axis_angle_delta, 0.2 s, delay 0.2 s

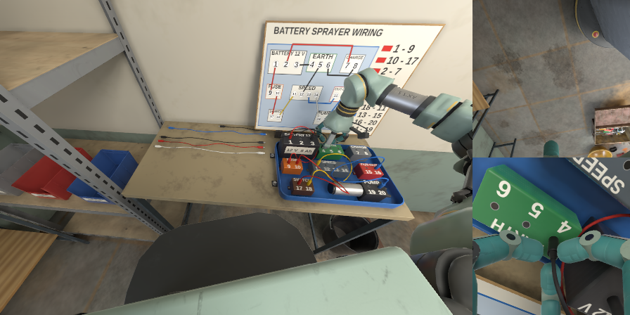R 483 -447 74, 0 0 -100, 18 98 0, 15, tips 0 -16 132, 13 7 132, -13 7 131. L 221 382 326, 0 0 -100, 0 -100 0, 142, tips 0 82 147, 71 -41 147, -71 -41 147. Base. Head -10 50. Camera 101 -14 530, 63 -11 -77, -17 -99 0

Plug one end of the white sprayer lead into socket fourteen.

right position: -0.3 -1.8 5.4; rotation: -0.99 -0.10 0.09 0.1; gripper: 2.3; thumb: 0.0 -0.4 0.1; index: 0.4 0.3 0.1; middle: -0.3 0.3 0.1
left position: -0.1 0.1 0.0; rotation: -1.00 0.04 0.00 0.1
base: 0.0 0.0 0.0
